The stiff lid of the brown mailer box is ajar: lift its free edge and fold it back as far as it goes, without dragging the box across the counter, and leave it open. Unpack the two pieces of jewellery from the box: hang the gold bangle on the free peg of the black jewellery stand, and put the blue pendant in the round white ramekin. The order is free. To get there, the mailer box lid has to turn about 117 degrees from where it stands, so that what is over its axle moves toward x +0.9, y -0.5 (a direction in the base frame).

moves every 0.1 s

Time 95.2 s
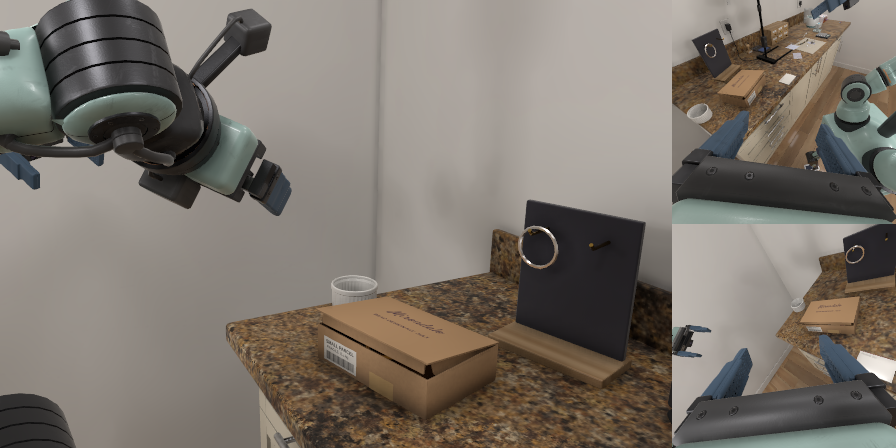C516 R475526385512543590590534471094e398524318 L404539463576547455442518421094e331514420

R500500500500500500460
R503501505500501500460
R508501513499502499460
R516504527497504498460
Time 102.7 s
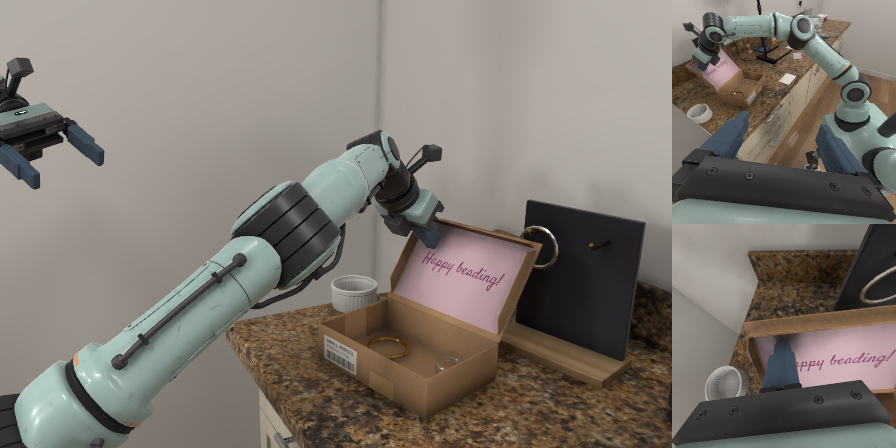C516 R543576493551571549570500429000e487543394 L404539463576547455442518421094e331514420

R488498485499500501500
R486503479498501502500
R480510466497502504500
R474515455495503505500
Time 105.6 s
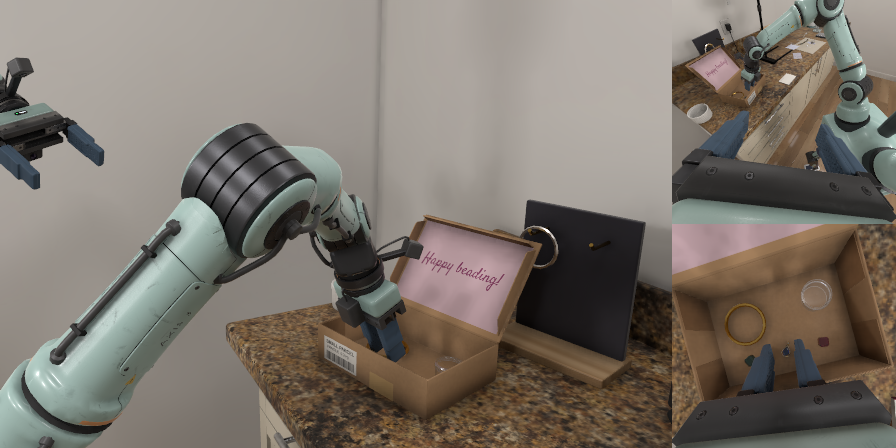C516 R521607451531593521557500418030e481526371 L403539463576547455442518421094e331514420

R502515501
R503518502
R502516502
R501511501
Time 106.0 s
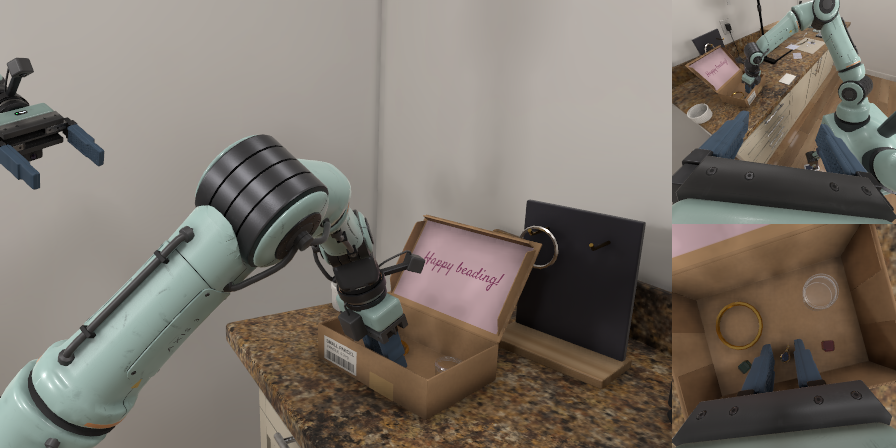C516 R521612451531593521557500418030e484529372 L404539463576547455442518421094e331514420

R500505500
hold
hold
hold
R500500500500500500470
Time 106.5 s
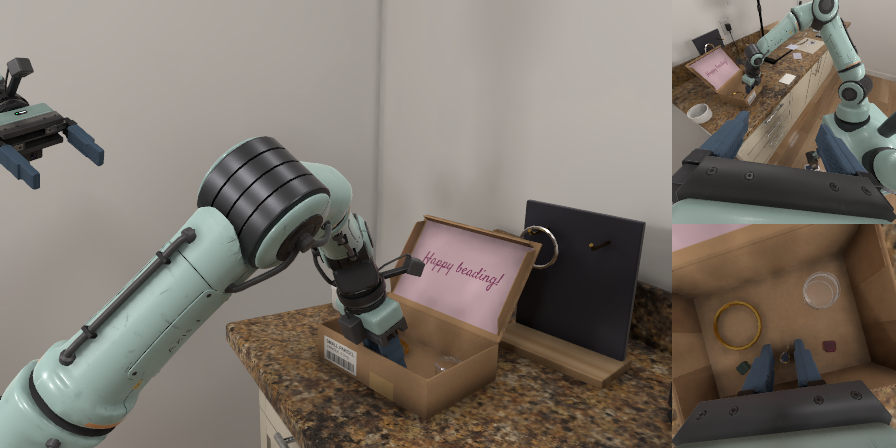C516 R521613451531593521557500418030e484529372 L403539463576547455442518421094e331514420

R500500501
hold
hold
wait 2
R500497500
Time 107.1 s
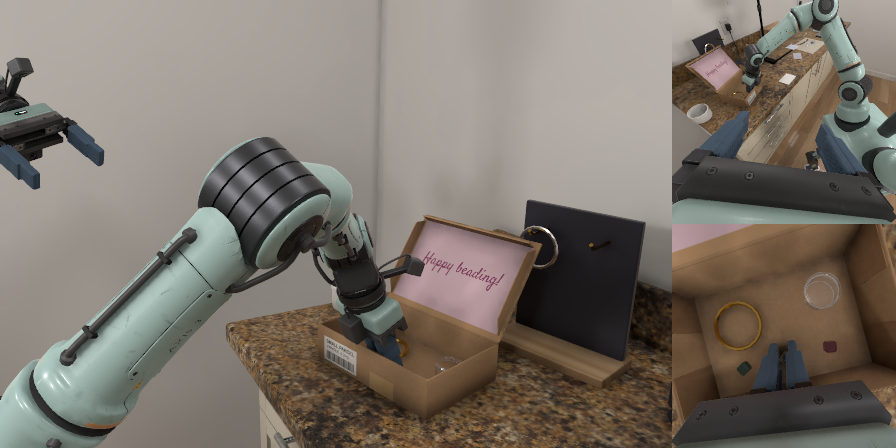C516 R521613451531593521557500418012e484529373 L403539463576547455442518421094e331514420

R499491500
R497479503501499500500
R495466509502498499500
R492458521503496499500
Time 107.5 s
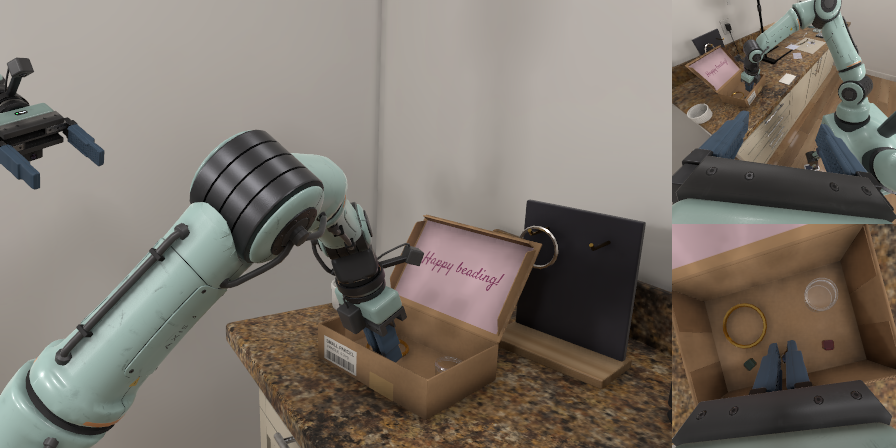C516 R521607452531592522558500418012e482527372 L404539463576547455442518421094e331514420

R488458536503495499500
R487466550503495498500
R486477560503495498500
R487488565504495498500
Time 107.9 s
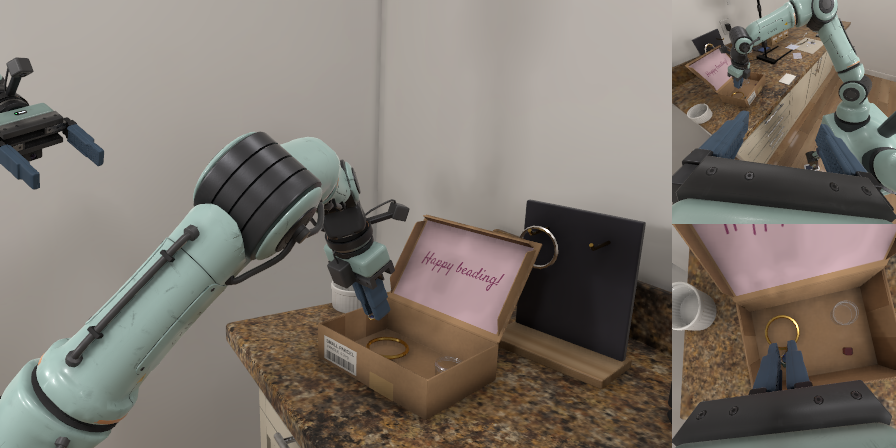C516 R517595467531591527562502422012e483530379 L403539463576547455442518421094e331514420

R487495567504494498500
R488500568504494498500
R488503568504494497500
R489506568504495497500
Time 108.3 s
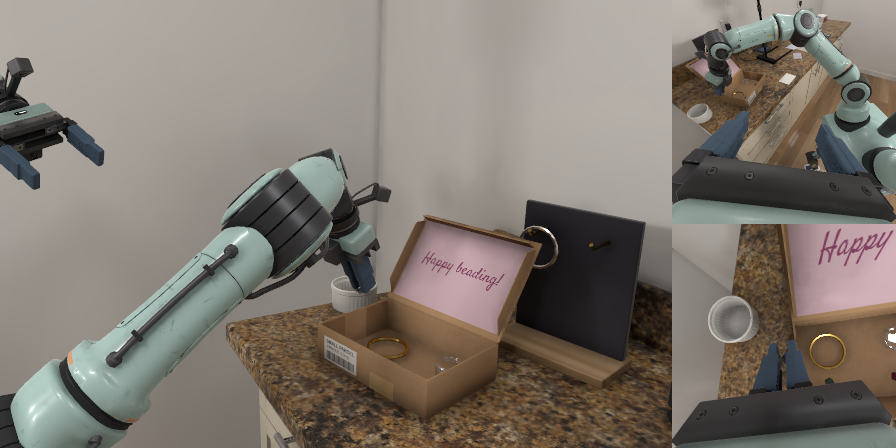C516 R513594490531589533568504426012e484541396 L403539463576547455442518421094e331514420

R489508567504495497500
R491509559504496498500
R493508546503496498500
R496506529
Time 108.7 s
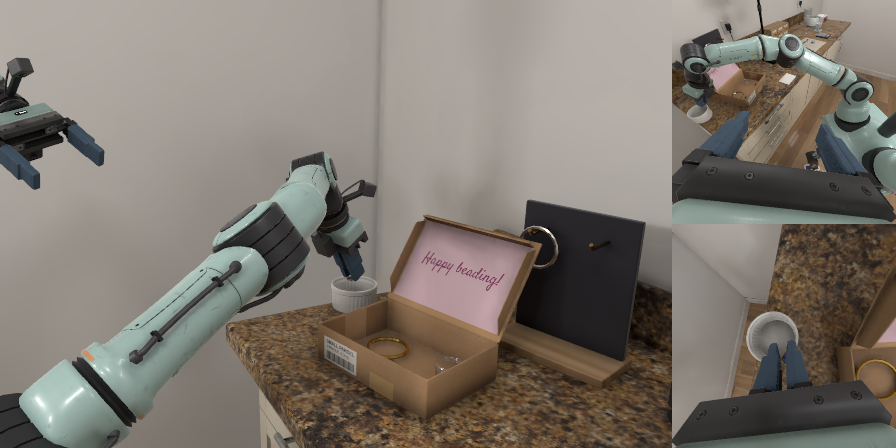C516 R509597510531587538571505430012e477554415 L403539463576547455442518421094e331514420

R499503515
hold
R501500501501500500500
hold
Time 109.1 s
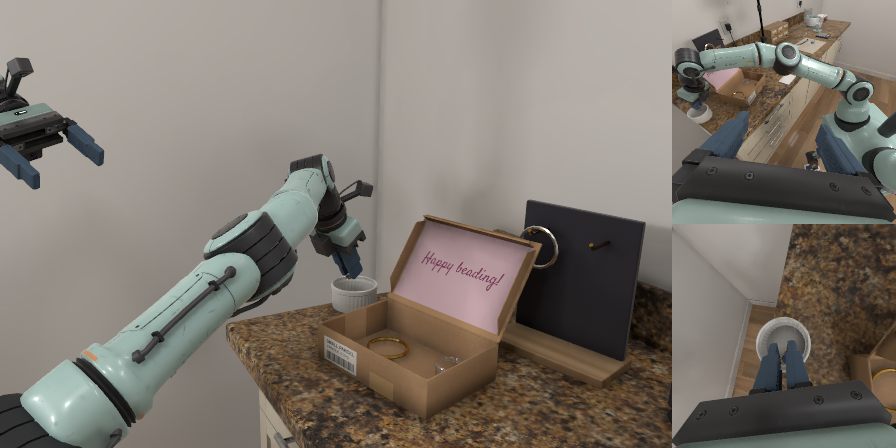C516 R509598514532586539572505431012e474557419 L403539463576547455442518421094e331514420

hold
hold
R501506502
R503513505
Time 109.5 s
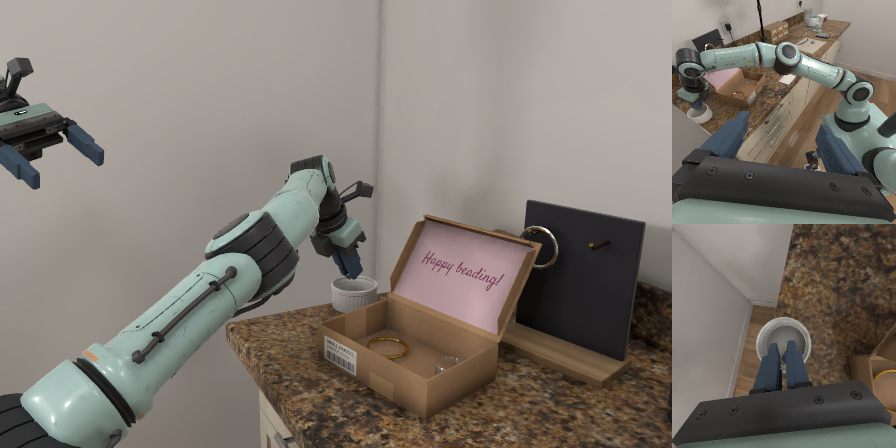C516 R509598515531586540572505431012e475557419 L403539463576547455442518421094e331514420

R505522508500499500500
R506527510
R506528510
R506525509
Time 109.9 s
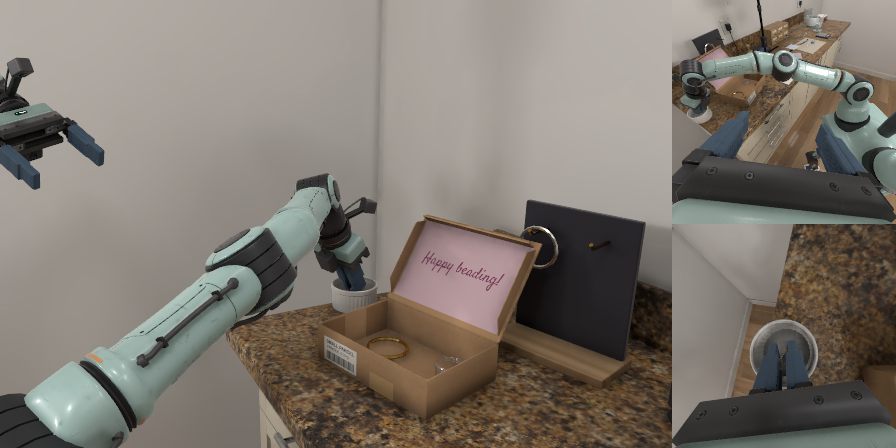C516 R511606517531586540573505432012e474563422 L404539463576547455442518421094e331514420

R505519506
R503512504
R502506502
hold
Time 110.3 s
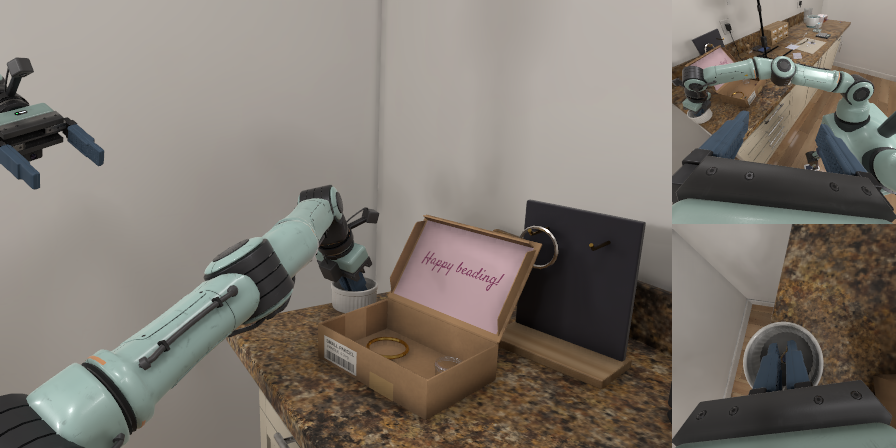C516 R512611519531586540573505432012e473567424 L403539463576547455442518421094e331514420

hold
hold
R500500500500500500510
R500500500500500500509
hold
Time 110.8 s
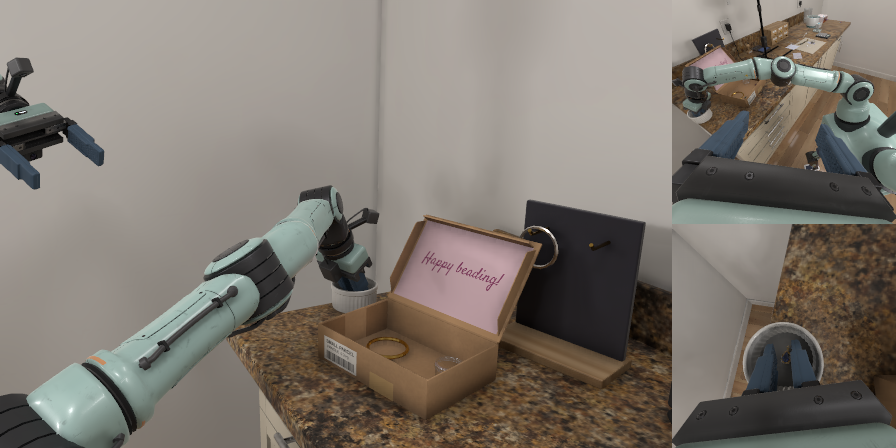C516 R512611519531586540573505432021e473567424 L403539463576547455442518421094e331514420

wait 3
R500499499
R499494498
R497486495
R494472488500498500500
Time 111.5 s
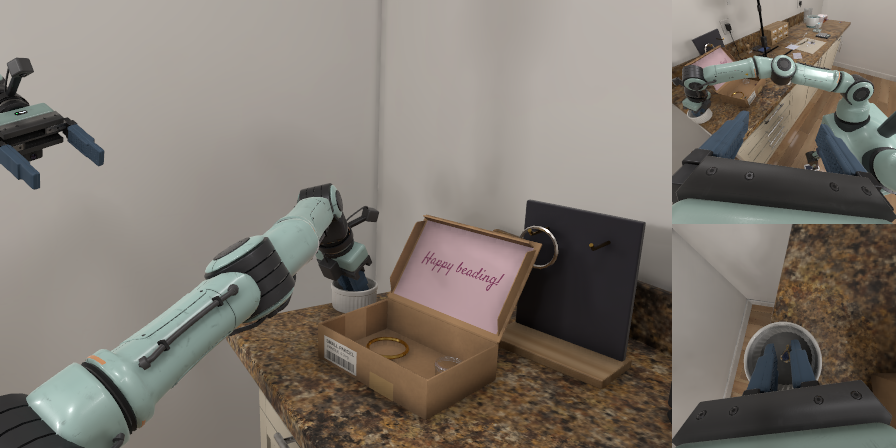C516 R512610518531586540573505432021e473566423 L404539463576547455442518421094e331514420

R493460479500497499500
R495453468499495499500
R499455458499495499500
R507464449499494499500
